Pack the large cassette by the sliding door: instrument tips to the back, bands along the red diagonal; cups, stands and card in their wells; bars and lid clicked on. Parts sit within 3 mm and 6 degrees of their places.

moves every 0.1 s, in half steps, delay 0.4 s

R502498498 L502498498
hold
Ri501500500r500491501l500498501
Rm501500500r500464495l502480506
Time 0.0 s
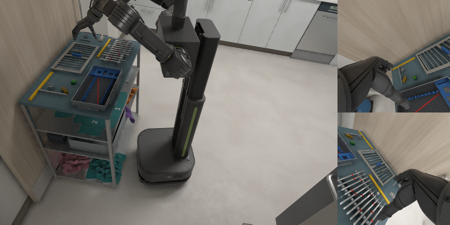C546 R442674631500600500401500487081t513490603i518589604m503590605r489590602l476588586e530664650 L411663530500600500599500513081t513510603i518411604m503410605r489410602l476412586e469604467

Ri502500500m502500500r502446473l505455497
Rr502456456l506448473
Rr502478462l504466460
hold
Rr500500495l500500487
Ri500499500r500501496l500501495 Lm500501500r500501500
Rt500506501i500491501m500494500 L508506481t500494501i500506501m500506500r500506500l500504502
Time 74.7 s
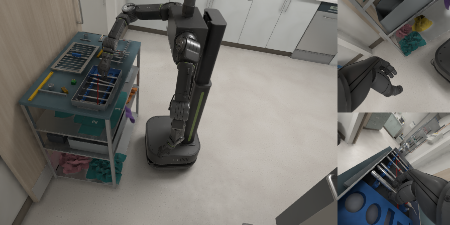C546 R428735541489599494483493402000t513534603i520546605m505547604r492534551l482534546e458672635 L530821465525597503596474512030t513482605i518439605m503440605r490439602l477438592e536701448

hold
hold
hold
hold
hold
R502508500
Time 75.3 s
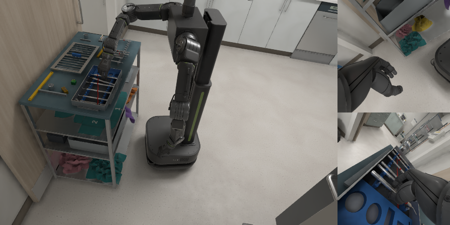C546 R428735541488599497482494402000t513534603i520546605m505547604r492534551l482534546e457671634 L530821465525597503596474512030t513482605i518439605m503440605r490439602l477438592e536701448

R502514500500502500500
R502514500
R502508502
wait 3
R502500500
R500500498t500499500i500501500m500501500r500500501l500499501
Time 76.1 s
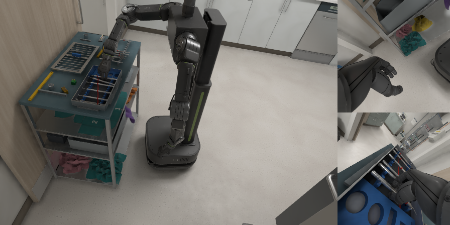C546 R428737541488599497482495402000t513534603i520546605m505547604r492534551l482534546e457673633 L530821465525597503596474512030t513482605i518439605m503440605r490439602l477438592e536701448

Rt500496501i500504501m500503501r500500502l500499502
R502498498t500494501i500506501m501504501r500499504l500499503
R502494500t500493501i500506501m501505501r500499503l501499502
R502492500r500500502l500500501
R502490502t500496500l500500501
R502490502t500496500l500500501
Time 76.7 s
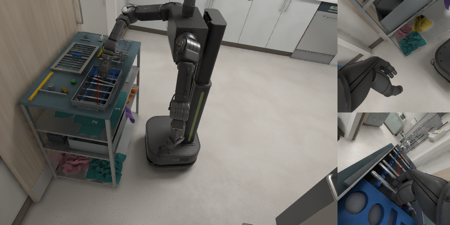C546 R428737541488599497481495402002t512533603i520547605m505548604r492534552l482533547e457673633 L530821465525597503596474512030t513482605i518439605m503440605r490439602l477438592e536701448

R502484502
R502480502t500497501e497484504
R502472502e496480501
R502466502t500500501
R502470502t500502500
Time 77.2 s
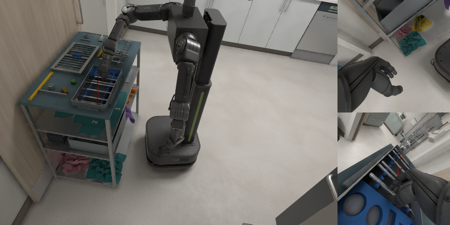C546 R428736540488599497482495402014t512526604i520553606m506553605r492534555l482533550e457672633 L530821465525597503596474512030t513482605i518439605m503440605r490439602l477438592e536701448

R502474502
hold
hold
hold
hold
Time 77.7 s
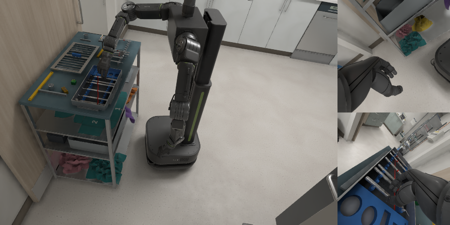C546 R428731540488599497481494402016t512524605i520553606m506553605r492534555l482533550e457669634 L530821465525597503596474512030t513482605i518439605m503440605r490439602l477438592e535701448

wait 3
R500472508498500500500
R496450524496500499500t500502500i500499500m500499500
R484446564492500499500
R474460605488498498500
R469478641484498497500
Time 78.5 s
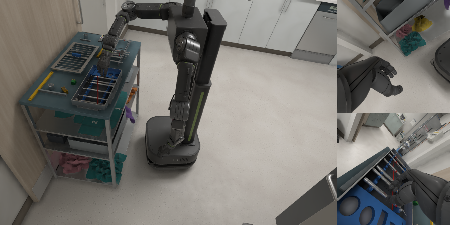C546 R428729540488599497481495402015t512525605i520553606m506553605r492534555l482533550e456668634 L530821465525597503596474512030t513482605i518439605m503440605r490439602l477438592e536701448

R470490657482496497500
R481496665482496497500e580514617
R493498668480496498500e589516611
R511500667480496498500e598514604
R528500666480496498500e604512595
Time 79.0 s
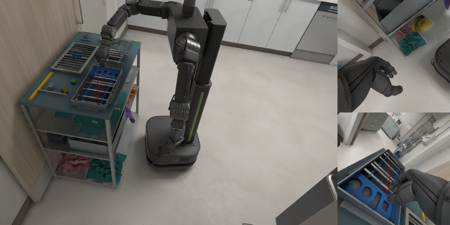C546 R424721557489599490482488402012t513527605i520552606m506552605r492534555l482533550e461665648 L530821465525597503596474512030t513482605i518439605m503440605r490439602l477438592e536701448

R547500662480494496500e612502588
R562500656482494497500e611488578
R572502646482494497500
R577506633484496497500
R562522601486496497500
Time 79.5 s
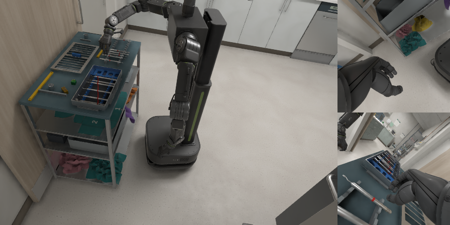C546 R424721591491597475484474405012t513527605i520552606m506552605r492534555l482533550e480668671 L530821465525597503596474512030t513482605i518439605m503440605r490439602l477438592e536701448

R544540567
R524544533
R512538514
R506522503
hold
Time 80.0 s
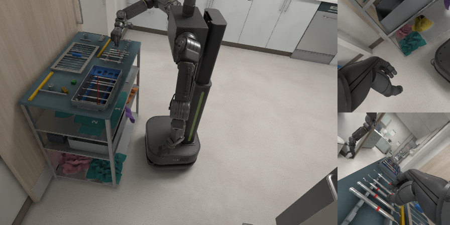C546 R437723618493593464487463408012t513527605i520552606m506552605r492534555l482533550e502665685 L530820465525597503596474512030t513482605i518439605m503440605r490439602l477438592e535701448

hold
hold
hold
hold
hold
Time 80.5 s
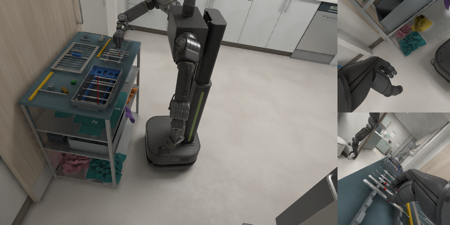C546 R439729621494593463487463408012t513527605i520552606m506552605r492534555l482533550e503666685 L530820465525597503596474512030t513482605i518439605m503440605r490439602l477438592e535701448

R500498498
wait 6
R502514498
R504528499498500500500
R503536496
R503532494
R501520496
R503510496t500504500i500496500m500497500
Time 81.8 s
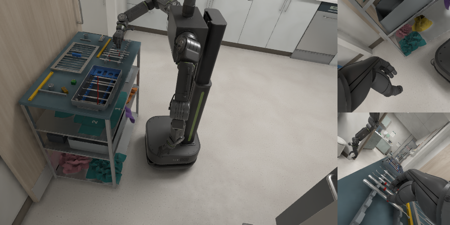C546 R439729620495593463487463408012t513527605i520552606m506552605r492534555l482533550e503666685 L530820465525597503596474512030t513482605i518439605m503440605r490439602l477438592e535701448

Rt500506500i500494500m500495500
Ri500493500
Rt500502499i500497499m499499500
Rt501506498i499496498m499498499r500500499l500500499
Rr500500498l500500498
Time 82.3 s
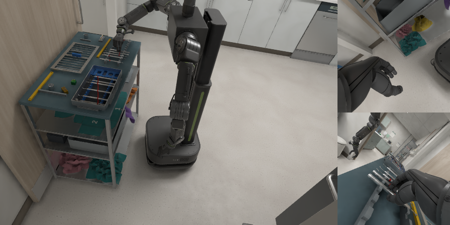C546 R439735620495593462487462408011t513528605i520551606m506551605r492534555l482533550e501669684 L530820465525597503596474512030t513482605i518439605m503440605r490439602l477438592e535701448

R502496500t501507498
R502480500t501506498i500497499r500500498l501500498
R500460498
R500434490r500500498l500501498
R497420473
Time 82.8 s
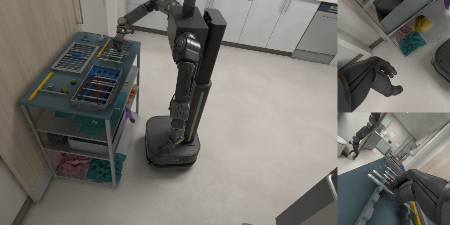C546 R439735620495593463487462408007t512529605i520548606m505549605r492534554l482533549e501669684 L530821465525597503596474512030t513482605i518439605m503440605r490439602l477438592e535701448

R493432431
R487458388e453510479
R481480356e426524462
R477492343e412528449
R478496337e404528437
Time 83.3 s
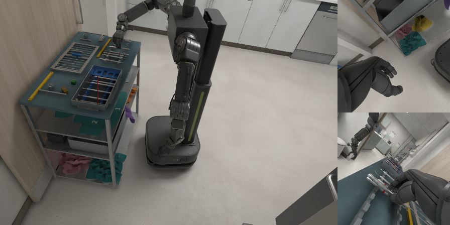C546 R439726618495593463487462408006t512530605i520548606m505549606r492534552l482533546e503666685 L530820465525597503596474512030t513482605i518439605m503440605r490439602l477438592e535701448

R480496335e400522426
R480496335500500502500e396516413
R480498335e396506403
R478498335e398500391
R478498335e405494380
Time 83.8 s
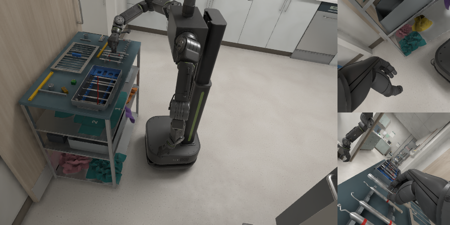C546 R435721591495593463487463408006t512530605i520548606m505549606r492534551l482534546e489670678 L530821465526597503596474512030t513482605i518439605m503440605r490439602l477438592e535701448

R478498337e413492369
R480498337e423488361
R480500337e434490353
R479500341e449492352
R481510362
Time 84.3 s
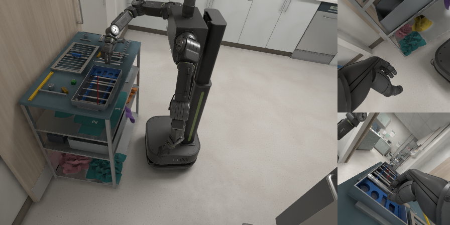C546 R430721557495593463487463408006t512530605i520548606m505549606r492534551l482534546e468671658 L530821465525597503596474512030t513482605i518439605m503440605r490439602l477438592e535701448

R486524390
R493542431
R497554465
R500552490
R500538498
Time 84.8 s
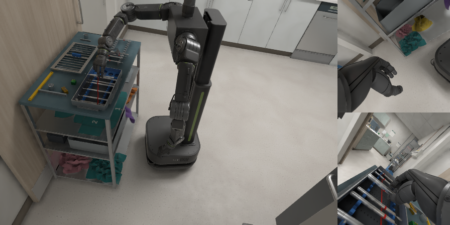C546 R426721524496593463487463408006t512530605i520548606m505549606r492534551l482534546e456670629 L530821465525597503596474512030t513482605i518439605m503440605r490439602l477438592e536701448

R502522502
hold
hold
hold
hold
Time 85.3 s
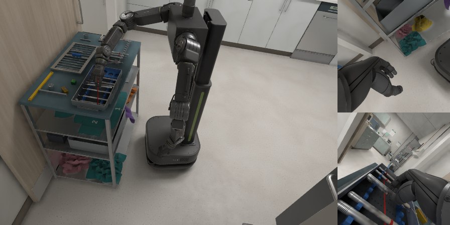C546 R424730515495593463487463408006t512530605i520548606m505549606r492534551l482534546e456678618 L530821465525597503596474512030t513482605i518439605m503440605r490439602l477438592e536701448

hold
hold
R501498504
hold
hold
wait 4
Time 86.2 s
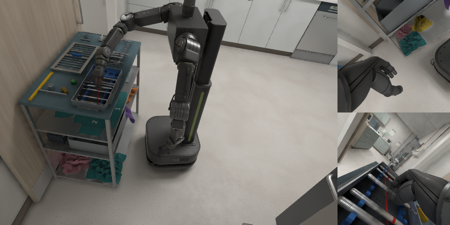C546 R424732516495593463487463408006t512530605i520548606m505549606r492534551l482534546e457679618 L530821465525597503596474512030t513482605i518439605m503440605r490439602l477438592e536701448

R504506503500506500500
R506514503500510502500
R506520503
R506520503
hold
R504506503t500504499
Rt500501500i500499500m500499500
Rt500499500i500501500m500501500
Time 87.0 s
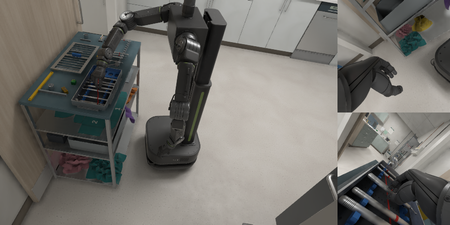C546 R424734516493593463484462409006t512530605i520548606m505549606r492534551l482534546e456677618 L530821465525597503596474512030t513482605i518439605m503440605r490439602l477438592e536701448

Rt500499500i500501500
Rt500498500i500502500m500502500
Rt500497500i500503500m500503500
Ri500503500m500504500
R502498502i500504500m500504500
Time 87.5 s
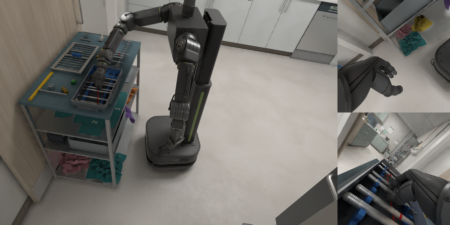C546 R425736516492593463483462409008t512528605i521549606m505550606r492534551l482534546e457678618 L530821465525597503596474512030t513482605i518439605m503440605r490439602l477438592e536701448

Rm500504501
Rm500504501
Rt500498500i500505500m500505501e497490495
R502496500i500506500m500505501r500500502l500500501
R502490500t500499500m500505501l500499502
R502472502i500504500m500505501r500500503
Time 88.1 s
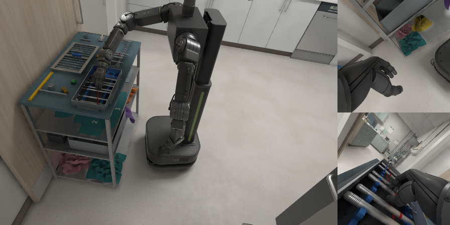C546 R425736516492593463483462409014t512526605i520552605m505552605r492534551l482534546e457678618 L530821465525597503596474512030t513482605i518439605m503440605r490439602l477438592e535701448

R503450507m500502500l500499503
R505428519i500499501m500498500r500500502
R509418538t501503500i500498501m500496500
R514434578i500495500m500495500
R520460618t501505499i500497499m500498499
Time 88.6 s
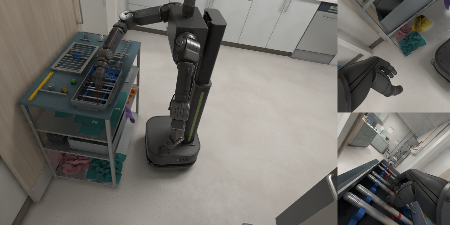C546 R425734516492593463483462409020t512524605i520557605m505557606r492534553l482533548e456676618 L530821465525597503596474512030t513482605i518439605m503440605r490439602l477438592e535701448

R523484647500498498500t500506499i499497499m500497499r499500498l501501499
R527494660t500500499i500498500m500498500r499500500l501500500
R526498662500496498500t500498500e572532646
R526500662r500500501l500500501
R526500662
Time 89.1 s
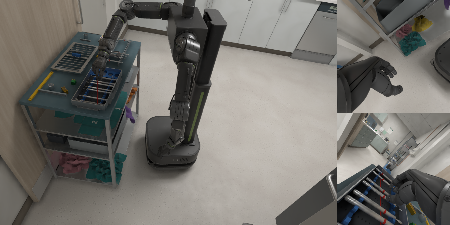C546 R426721526492593463483462409014t513527605i520554605m505553605r492534555l482532550e455663630 L530821465525597503596474512030t513482605i518439605m503440605r490439602l477438592e536701448

R528502664500496500500
R528502664
R526500664500496498500e606500593
R526500664500496498500e603486581
R524500663e595478567
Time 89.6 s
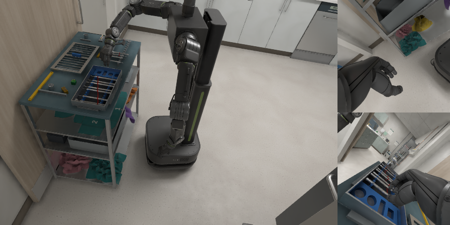C546 R430721559493593463484462409012t513527604i520552605m505552605r491534555l482533550e469668659 L530821465525597503596474512030t513482605i518439605m503440605r490439602l477438592e536701448

R525502659500496500500e587474555
R523506649
R519524614
R512540576
R507544540
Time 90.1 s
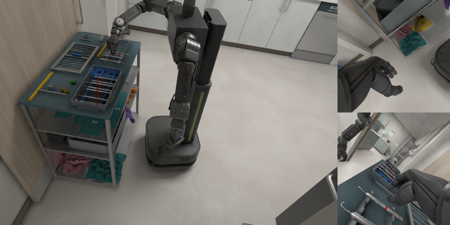C546 R435721592494593463486462408012t513527604i520552605m505552605r491534555l482533550e490669679 L530820465525597503596474512030t513482605i518439605m503440605r490439602l477438592e535701448

R503534517
R503520505
hold
R502502500
hold
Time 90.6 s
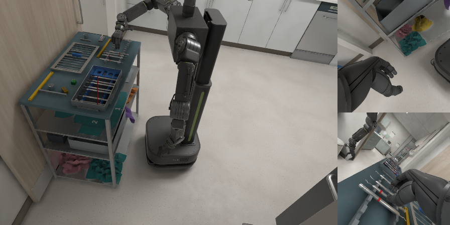C546 R438726614494593462487462408012t513527604i520552605m505552605r491534555l482533550e501666684 L530820465525597503596474512030t513482605i518439605m503440605r490439602l477438592e535701448

hold
hold
hold
R502500498
hold
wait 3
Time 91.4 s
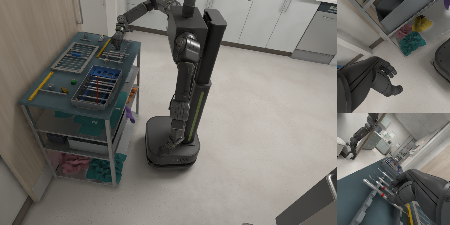C546 R438729614494593463487462408012t513527604i520552605m505552605r491534555l482533550e500667684 L530820465525597503596474512030t513482605i518439605m503440605r490439602l477438592e535701448

hold
R502512500
R502526498
R503534496
R501532494
R501520494500498500500
Rt500502500i500497500m500497500
Rt500504500i500495500m500495500
Ri500495500m500495500
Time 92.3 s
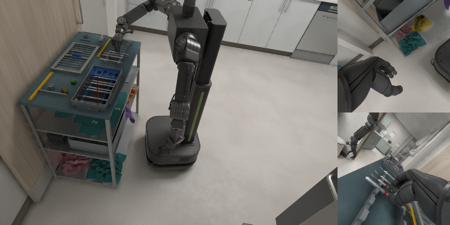C546 R438732614494593463487462408012t513527604i520552605m505552605r491534555l482533550e500669683 L530821465525597503596474512030t513482605i518439605m503440605r490439602l477438592e535701448

Rt499500500i500494500
Rt500503499i499498499m500498499l500500499
Rt500505498m500498498r500500498l500500498
R502498500
R502484500t501505499r500500497l501500498
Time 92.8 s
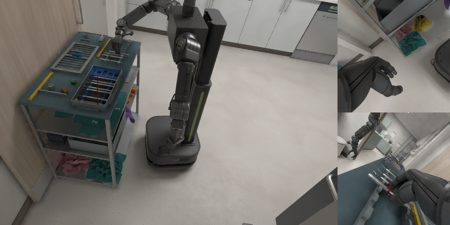C546 R438735613495593463488462408007t513529605i520549606m505549606r491534555l482533550e499670683 L530821465525597503596474512030t513482605i518439605m503440605r490439602l477438592e535701448

R502464498i500498499l501501498
R501436492
R498420477
R492432437r500501499l500500499
R485456395e450500476
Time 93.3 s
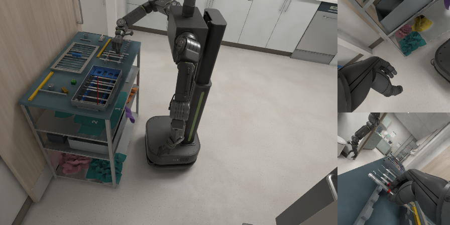C546 R438734613495593463488462408007t513529604i520549605m505548605r492534553l482533548e499670683 L530821465525597503596474512030t513482605i518439605m503440605r490439602l477438592e535701448

R481478362e425518457
R480490348e411518444
R481496342
R479496341
R480498339
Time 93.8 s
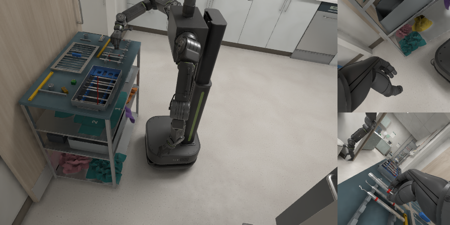C546 R437722605495593463488463408007t513529604i520549605m505548605r492534551l482534546e497667682 L530820465525597503596474512030t513482605i518439605m503440605r490439602l477438592e535701448

R480498339e399498397
R480498339
R479498341
R479498341
R479498341e431482361
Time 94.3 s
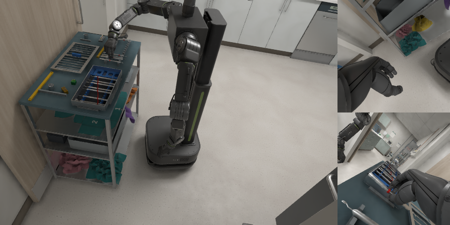C546 R432721573495593463488463408007t513529604i520549605m505548605r492535551l482534546e478671668 L530821465525597503596474512030t513482605i518439605m503440605r490439602l477438592e535701448

R479498341e442486353
R479498341
R479498341
R480502348
R484512369
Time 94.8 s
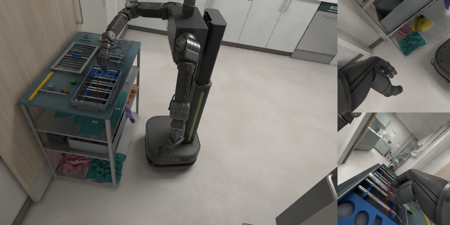C546 R428721540496593463488463408007t513529604i520549605m505548605r492535551l482534546e460669643 L530821465525597503596474512030t513482605i518439605m503440605r490439602l477438592e536701448

R488526400
R493544438
R497554471t500505499m500499500
R500550492
R502536500500502500500
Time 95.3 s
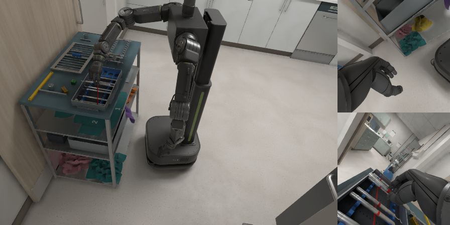C546 R423722508496593463488463408007t513529604i520549605m505548605r492535551l482534546e454672612 L530821465525597503596474512030t513482605i518439605m503440605r490439602l477438592e536701448

R504522501e506508491
hold
R502502502
hold
hold
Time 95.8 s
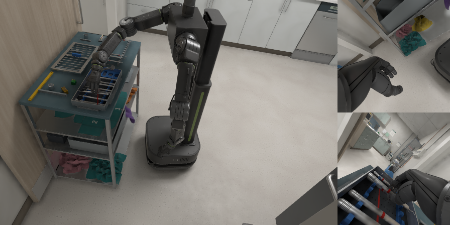C546 R422730500495593463488463408007t513529605i520549605m505549606r492535551l482534546e458680602 L530821465525597503596474512030t513482605i518439605m503440605r490439602l477438592e536701448

hold
hold
hold
hold
R501498504
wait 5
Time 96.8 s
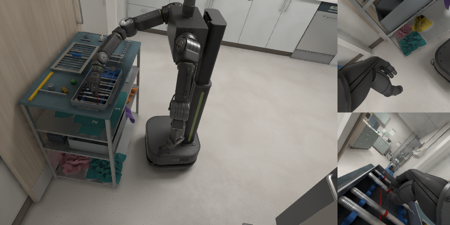C546 R422732500495593463487463408007t513529605i520549605m505549606r492535551l482534546e458680602 L530821465525597503596474512030t513482605i518439605m503440605r490439602l477438592e536701448

hold
R504504501501504506500
R506512501500506512500
R508516501
R506518503
hold
Rt500503499i500499500
Rt500501500m500499500
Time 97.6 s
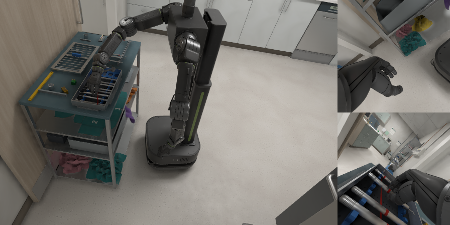C546 R422733500492593463487463408007t513529605i520549605m505549606r492535551l482534546e458679602 L530821465525597503596474512030t513482605i518439605m503440605r490439602l477438592e536701448

Rt500499500i500501500m500501500
Rt500498500
Rt500498500i500502500m500502500
Rt500497500i500503500m500503500
Rt500498500r500500501l500500501
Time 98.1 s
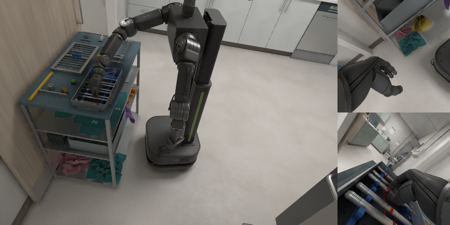C546 R422735500489592463487462408008t513529605i520549606m505549606r492535551l482534546e458680602 L530821465525597503596474512030t513482605i518439605m503440605r490439602l477438592e536701448

hold
Rt500499500i500502500m500503500
R502496502t500499500i500502500m500503500r500500501l500500501
R504490503i500503500m500503500
R503474505m500503500
